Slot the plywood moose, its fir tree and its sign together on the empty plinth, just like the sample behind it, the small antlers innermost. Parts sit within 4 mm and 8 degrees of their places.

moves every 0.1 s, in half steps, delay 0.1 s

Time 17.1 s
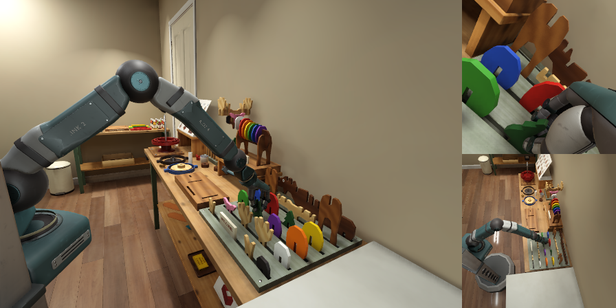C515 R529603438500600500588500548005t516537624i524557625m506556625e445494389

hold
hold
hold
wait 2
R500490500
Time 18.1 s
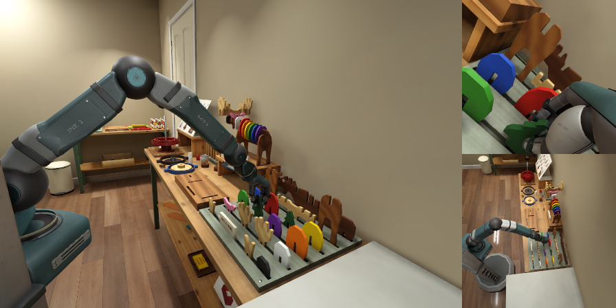C515 R529594438501600500588500548005t516537624i524557625m506556625e441489387

R487404471501504502500
R479416450500506500500
R469440428500510500500
R461466414501512502500
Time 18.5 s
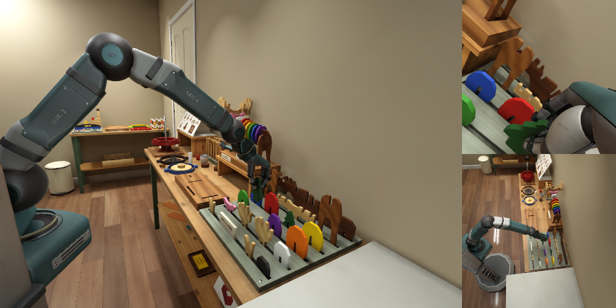C515 R525575430501600500590499544005t516537624i524557625m506556625e430478379

R458490405499514503500
R458506400498514501500
R458512400500516500500
R457514399500518500500
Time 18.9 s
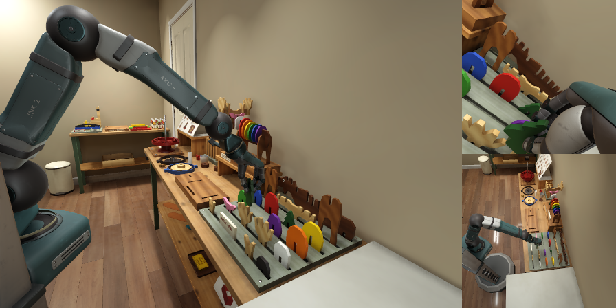C515 R516573409500600500594500534005t516537624i524557625m506556625e420471370

R457512397499518503500
R457512399499518503500
R460512400498520501500
R461512403500520500500
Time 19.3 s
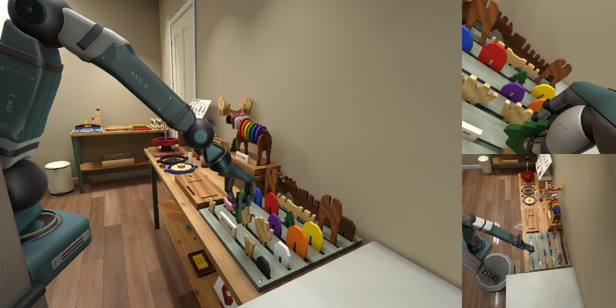C515 R506576388500600501598500521005t516537624i524557625m506556625e411467363

R466510415500518500500
R477506438498512501500
R491502469499506503500
hold
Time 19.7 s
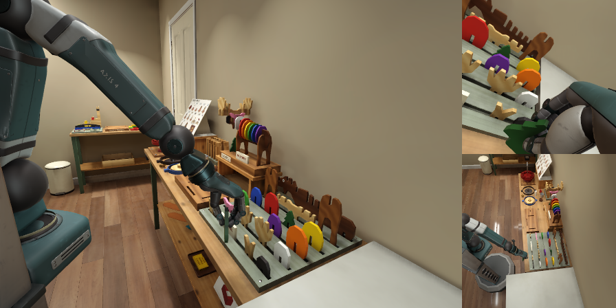C515 R500578373500600501600500509005t516537624i524557625m506556625e406466360

hold
hold
B502500502
B508500505
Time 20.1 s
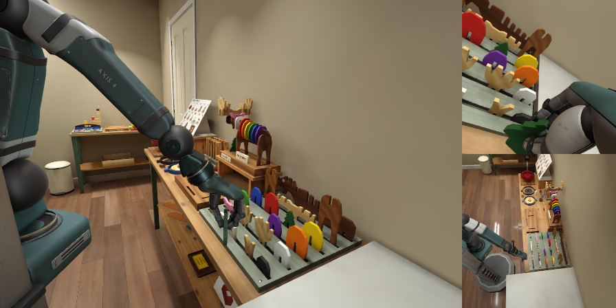C515 R500578373499600500600500509005t516537624i524557625m506556625e406466361

B516500511
B524500517
B533501523
R499500503 B540501528
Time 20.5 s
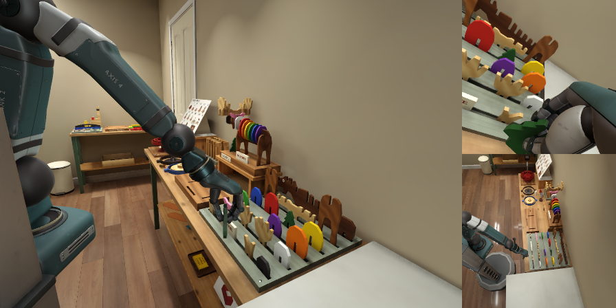C515 R499578385499600500599501512005t516537624i524557625m506556625e406466371

B547501531
B553502535
B558502539
B563502541
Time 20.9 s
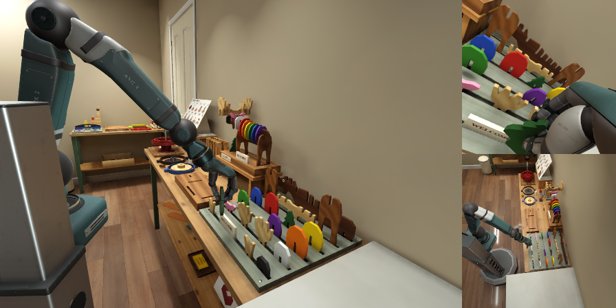C515 R494578418499600500597501523005t516537624i524557625m506556625e403466396

B566503543
B568503545
B569503544
B570503545
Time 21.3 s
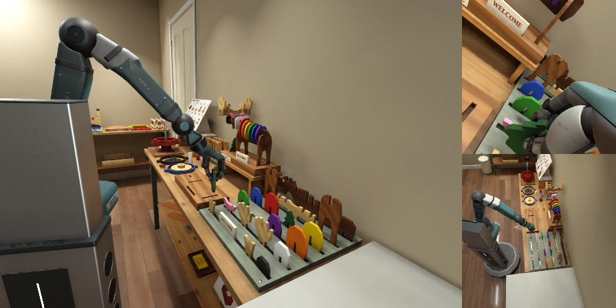C515 R483578461499600500594501535005t516537624i524557625m506556625e395466427

B569503545
B568503543
B565503542
B560503539
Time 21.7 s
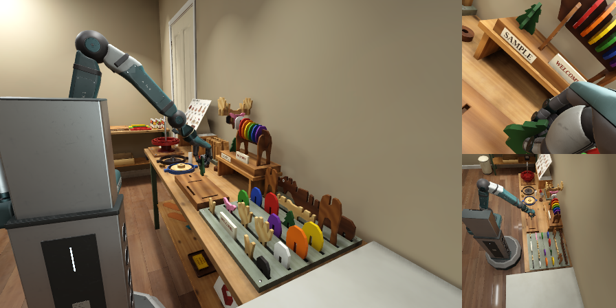C515 R465578503499600500588501548005t516537624i524557625m506556625e383466458

B555502535
B550502531
B544502529
B537501524
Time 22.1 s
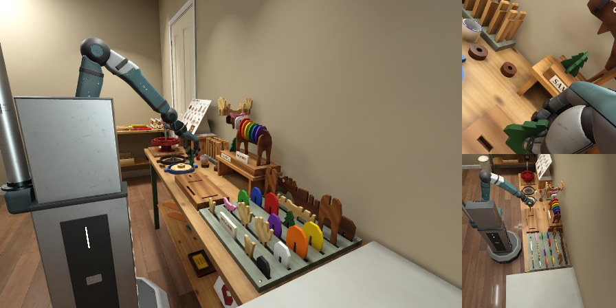C515 R447578535499600500582501557005t516537624i524557625m506556625e371466479

R500500498 B530501517
B522501513
R500500498 B512501508
hold
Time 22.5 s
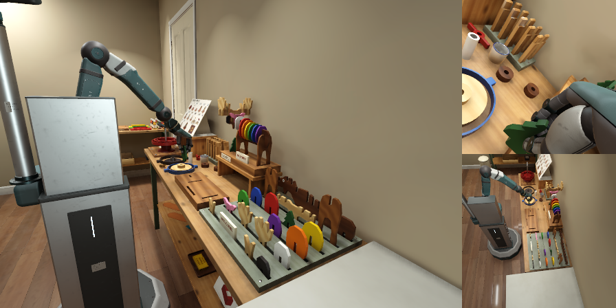C515 R437578549499600500579501561005t516537624i524557625m506556625e365466488

hold
hold
hold
hold
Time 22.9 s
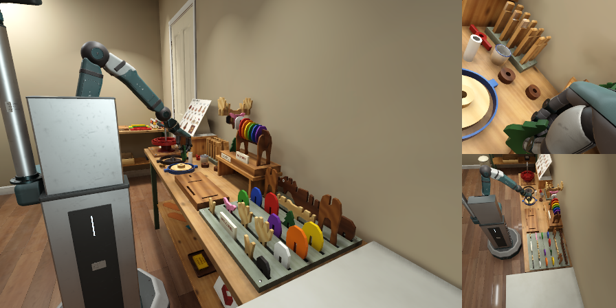C515 R437578549499600500579501561005t516537624i524557625m506556625e366466488

hold
R512508484500504500500 B500500500
R525516469498508498500
R534524458498510498500
